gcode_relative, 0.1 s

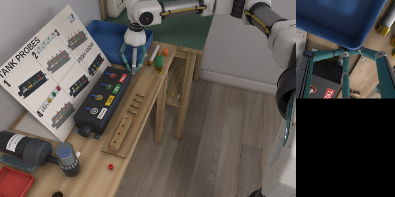R 622 -317 15, 6 11 -99, -100 0 -6, 9, tips 0 -11 199, 9 6 199, -9 6 199. Base. Camera 204 397 741, 29 -61 -73, -90 -44 1

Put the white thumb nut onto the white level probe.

G91 G1 X-0.2 Y-0.3 Z5.7 A0.0 B0.0 C0.0 S0.0
